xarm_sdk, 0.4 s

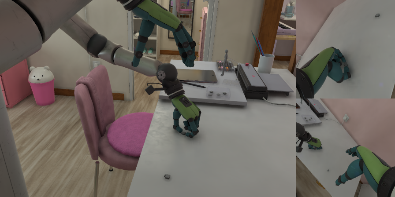R 554 0 1068, 0 0 -100, 93 38 0, 96, tips 15 -12 123, 21 106 124, 4 106 125, -13 107 122, -28 104 102. L 606 209 746, 0 1 -100, -84 55 0, 7, tips 17 -31 106, 18 -63 107, 6 -43 74, -10 -40 66, -22 -39 59. Camera 647 -549 1231, -20 89 -42, 98 22 1
right.set_servo_cartesian([554.1, -0.1, 1067.8, -180.0, 0.0, 112.1])
right.set_gripper_position(850)
right.move_thumb(14.9, -12.0, 123.1)
right.move_index(21.1, 105.6, 124.2)
right.move_middle(3.9, 106.3, 125.3)
right.move_ring(-12.6, 106.7, 121.6)
right.move_little(-28.2, 104.3, 102.2)
left.set_servo_cartesian([606.5, 208.6, 745.5, 179.8, 0.2, -123.3])
left.set_gripper_position(62)
left.move_thumb(17.2, -31.1, 106.3)
left.move_index(17.8, -63.1, 107.3)
left.move_middle(6.3, -43.2, 74.2)
left.move_ring(-9.9, -40.3, 65.9)
left.move_little(-21.6, -39.2, 59.4)

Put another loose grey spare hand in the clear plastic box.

right.set_servo_cartesian([554.3, 0.0, 1067.8, -180.0, 0.0, 112.1])
left.set_servo_cartesian([604.7, 209.6, 742.4, 179.5, 0.3, -123.3])
left.set_gripper_position(3)
left.move_thumb(17.2, -34.4, 106.4)
left.move_index(17.9, -56.8, 107.5)
left.move_middle(6.3, -43.3, 74.3)
left.move_ring(-9.9, -40.3, 66.0)
left.move_little(-21.4, -39.3, 59.4)
